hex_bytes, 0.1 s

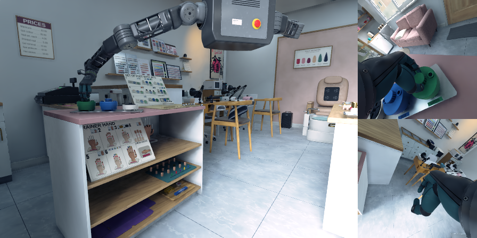R 476 -344 1613, 0 100 1, -24 -1 97, 11, tips 17 29 107, 17 65 108, 7 44 74, -10 40 66. L -535 36 1063, 1 100 -1, -11 1 99, 30, tips 15 -22 124, 24 -67 126, 6 -67 125, -10 -40 64. Base. Camera 916, 0 15 99, 100 0 0

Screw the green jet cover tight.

800800800800800800E3480080080080080080080080080080080080080C7FC81080280188ED8F80080080080380A7F180580D7F68007FF7EB800800800
